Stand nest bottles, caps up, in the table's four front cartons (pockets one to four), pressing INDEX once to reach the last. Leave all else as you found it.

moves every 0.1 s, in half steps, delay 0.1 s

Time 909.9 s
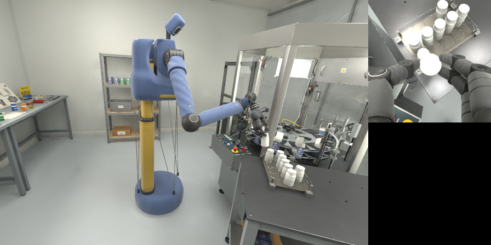C518 R641600517539581456425501434033t500472676i515527678m485527678e512581493

R478500606497470497500
R485500608497472497500
R490500611497474497500e507524527
R496500611499474498500e515526533
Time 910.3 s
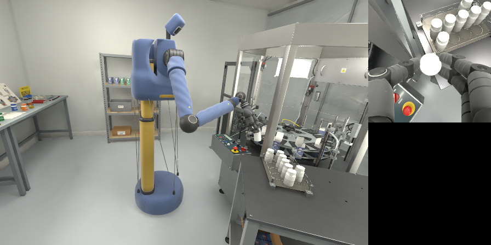C518 R638601539549578462439500421033t500472676i515527678m485527678e512582494

R505502612502476499500e524536547
R511500612502478499500e529542556
R521500609503480501500e534548565
R532500605503480501500e535558581
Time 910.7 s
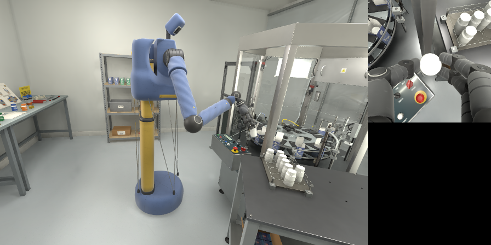C518 R641602562554579470452499412033t500472676i515527678m485527678e521585501

R549500598503480503500e532574605
R562500587503480503500
R578500565503482503500
R589500547503482503500
